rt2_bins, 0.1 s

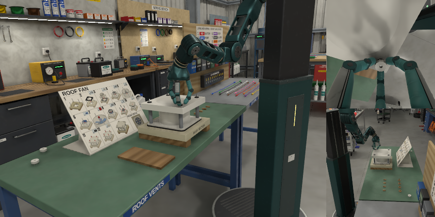R 30 483 991, -1 -1 -100, -94 -34 1, 29, tips 0 -22 152, 20 12 153, -19 11 152. Base. Camera -839 1012 1233, 86 -44 -26, -47 -88 -6

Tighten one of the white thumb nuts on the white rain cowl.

0 128 128 128 130 128 169 197 128 127 127 128 128 128 128 128 128 128 128 128
